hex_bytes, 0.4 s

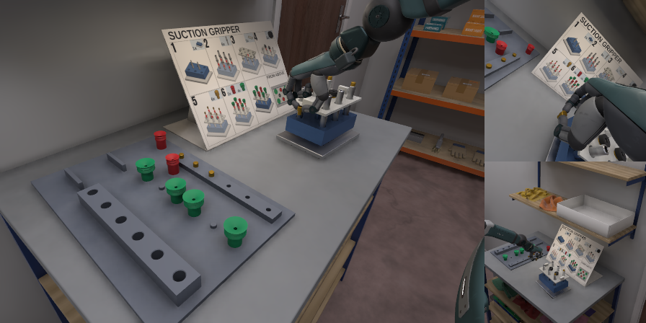R 139 233 582, -4 100 4, -68 -6 73, 2, tips 18 34 106, 19 56 108, 7 45 62. Base. Camera 365, 3 54 84, 100 -5 0

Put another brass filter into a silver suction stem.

3BE8086857FB7DCA51FE8800800800800800800800800800800800800
